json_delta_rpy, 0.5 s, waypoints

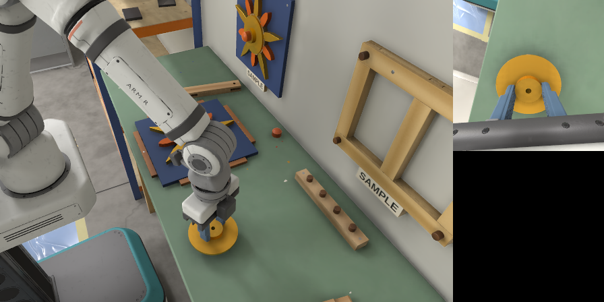R 359 -392 51, -1 0 -100, 93 37 0, 39. Camera 192 -730 639, 36 61 -70, 86 -51 0

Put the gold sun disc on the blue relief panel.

{"arm": {"position": {"x": 35.3, "y": 100.0, "z": 31.6}, "rotation": {"roll": 0.2, "pitch": -0.1, "yaw": 3.5}, "grip": 0.27}}
